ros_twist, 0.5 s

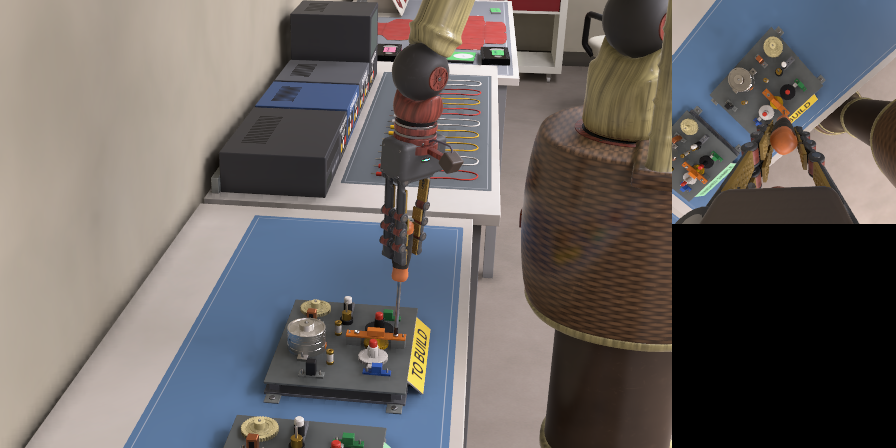R 332 347 211, 5 0 -100, -50 -87 -2, 32. Base. Camera -23 1661 847, 31 -86 -41, -94 -34 0

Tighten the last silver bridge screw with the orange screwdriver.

twist: {linear: {x: 0.003, y: 0.009, z: 0.000}, angular: {x: 0.00, y: 0.00, z: -0.67}}
gripper: {position: 0.020}
cmd_vel: {linear: {x: 0.000, y: 0.000}, angular: {z: 0.000}}
